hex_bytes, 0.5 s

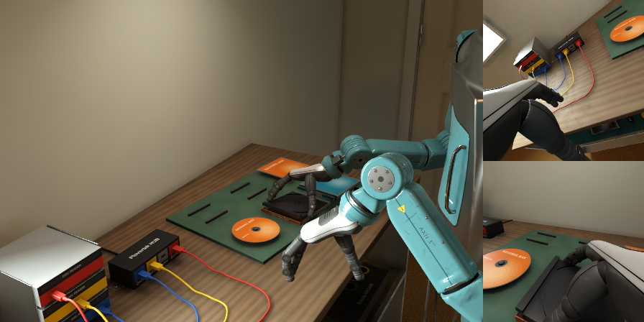R 104 648 1212, -44 79 -43, -77 -8 64, 96, tips 15 -18 119, 21 106 124, 4 113 123. L 129 546 770, 6 100 -1, 98 -6 -21, 96, tips 15 12 123, 21 -106 124, 4 -106 125. Base. Camera 678, -1 39 92, 100 3 0

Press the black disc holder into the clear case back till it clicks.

7F580081480080080000080E7CC7F180080D7F97FE85E7E4800800800800800800000800800800800800800800800800800800800
